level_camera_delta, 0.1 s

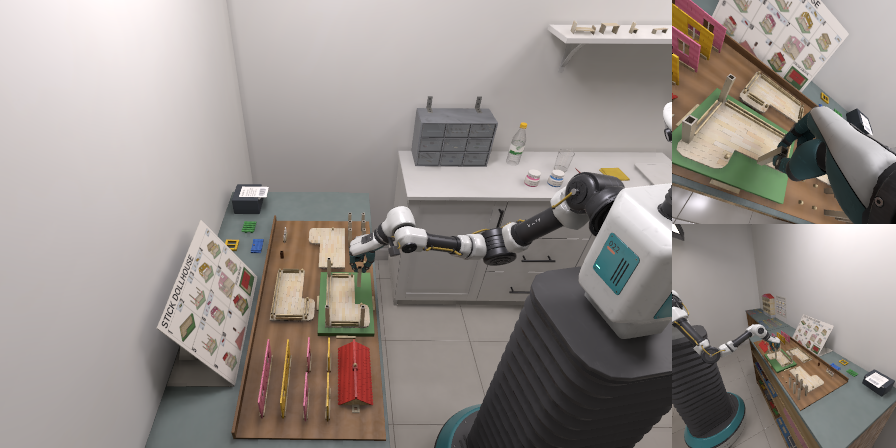R 78 971 960, -4 100 2, -100 -4 8, 1, tips 15 35 125, 16 58 126, 7 44 64, -10 42 58, -22 41 52. Base. Camera 1119, 0 63 77, 100 0 0

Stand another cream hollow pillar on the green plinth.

R507502458500499500499t500508498i501492498m500500500r500500500l500500500 B500500500
